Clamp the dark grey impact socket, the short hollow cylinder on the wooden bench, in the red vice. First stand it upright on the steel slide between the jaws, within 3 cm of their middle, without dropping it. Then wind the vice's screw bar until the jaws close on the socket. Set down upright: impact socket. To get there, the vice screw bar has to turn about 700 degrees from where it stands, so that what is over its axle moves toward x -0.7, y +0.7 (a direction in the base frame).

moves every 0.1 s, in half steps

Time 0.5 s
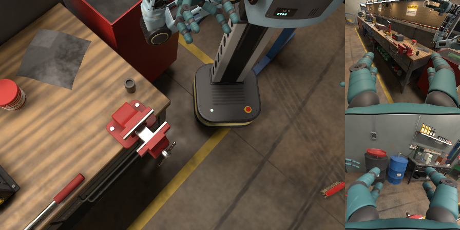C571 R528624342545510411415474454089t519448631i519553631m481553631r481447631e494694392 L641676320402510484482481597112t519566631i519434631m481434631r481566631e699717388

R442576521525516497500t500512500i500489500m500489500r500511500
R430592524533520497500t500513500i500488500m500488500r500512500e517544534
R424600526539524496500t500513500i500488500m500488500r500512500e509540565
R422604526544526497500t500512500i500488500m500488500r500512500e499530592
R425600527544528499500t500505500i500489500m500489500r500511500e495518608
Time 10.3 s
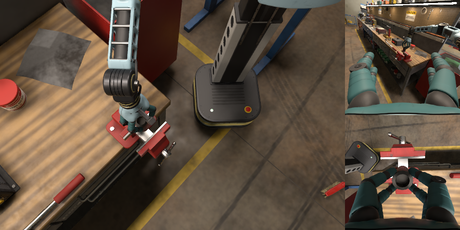C571 R486702309516598486433501426022t519481629i519519630m481518629r481482629e488627391 L641649319402510484482481597112t519566631i519434631m481434631r481566631e700691389

hold
hold
hold
hold
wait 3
R502494506
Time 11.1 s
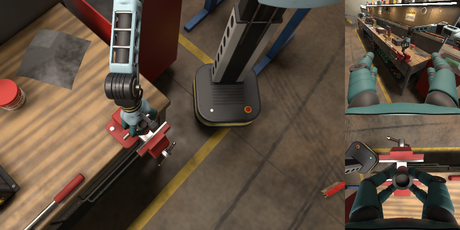C571 R487702307516598486433500426022t519481629i519519630m481518629r481482629e489626388 L641649319402510484482481597112t519566631i519434631m481434631r481566631e700691389

hold
Rt499509497i501483493m501485494r501514495
Ri501483493m501485494r501514495
R503496503i501483493m501485494r501514494
Ri501483494m501485494r501514495
R505502502i501483494m501485494r501514495
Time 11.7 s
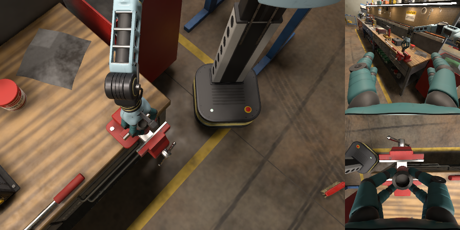C571 R487702308516598486433500426022t519481629i519519630m481518629r481482629e489626389 L641649319402510484482481597112t519566631i519434631m481434631r481566631e700691389

R508516504i501483494m501485494r501514495
R508532505i501483494m501485494r501514495
R508546505i501483493m501485494r501514494
R506552504i501483493m501485494r501514494
R503556503i501483493m501485494r501514495
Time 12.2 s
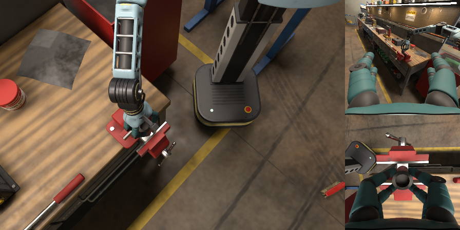C571 R488710308516598486433500426022t519481629i519519630m481518629r481482629e489627387 L641649319402510484482481597112t519566631i519434631m481434631r481566631e700691389

R503554503i501483493m501485494r501514495
R501550504i501483493m501485494r501514495
R503542503i501483494m501485494r501514495
R501536504i501483494m501485494r501515495
R501528504i501483494m501485494r501515495
